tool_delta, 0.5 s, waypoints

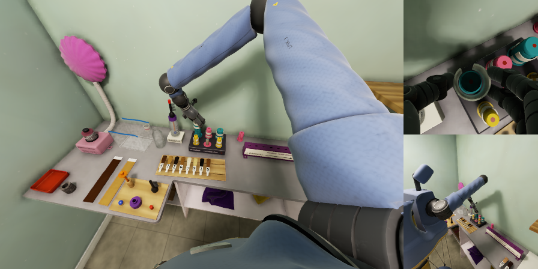R -34 575 709, 31 88 35, 76 -1 -65, 44, tips 0 -33 176, 15 32 178, -15 33 178. Head -19 44. Camera 755, 0 70 71, 100 0 0

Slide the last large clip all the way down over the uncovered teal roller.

R486501529499500500486t500520494i500484496m500483495
